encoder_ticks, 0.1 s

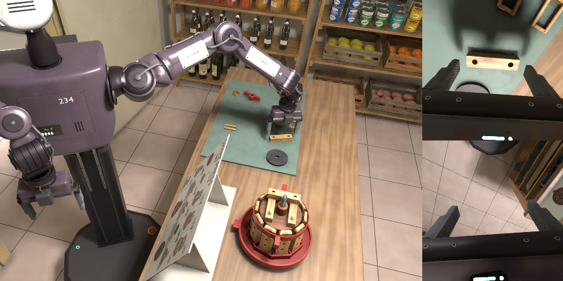R joints 152 13 -126 130 -37 36 -155, 322 -34 1097, 0 0 -100, 0 100 0, 110. L joints 47 114 -113 64 -34 39 47, 6 773 911, 0 0 -100, 17 99 0, 104. Torso joints 784. Base. Camera 923 202 1856, -69 20 -70, 27 96 2
3780,2191,613,3531,1628,2452,285,110,2585,3349,767,2774,1658,2489,2581,104,784,0,0,2048

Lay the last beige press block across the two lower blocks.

3780,2192,613,3532,1628,2452,285,110,2619,3326,717,2758,1686,2482,2597,104,784,0,0,2048
